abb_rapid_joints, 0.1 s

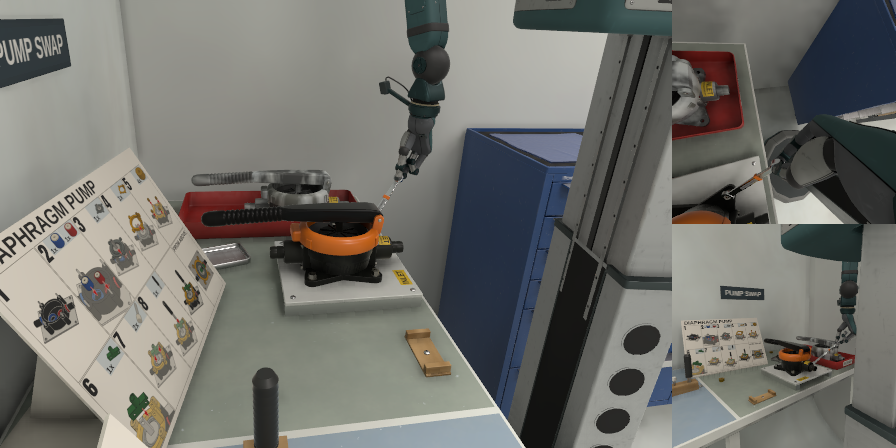R joints 48 68 127 -17 85, 286 -198 172, 43 41 -80, -53 -60 -60, 0, tips 16 44 122, 18 52 124, 7 45 63. Torso joints 982. Base. Camera 454 801 478, -3 -92 -39, -100 2 4
MoveAbsJ [47.9,67.8,126.8,-17.1,85.3], vmax, fine, tool0;
g_MoveTo 0.0;
Set_thumb [15.5,43.7,122.5];
Set_index [17.9,51.8,124.0];
Set_middle [6.6,45.3,62.6];
Set_torso [981.7];
Set_base [0.0,0.0,0.0];

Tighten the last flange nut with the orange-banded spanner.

MoveAbsJ [47.5,68.6,129.6,-19.6,92.7], vmax, fine, tool0;
Set_thumb [20.7,69.4,109.1];
Set_index [22.3,24.2,107.1];
Set_middle [6.6,45.4,62.5];
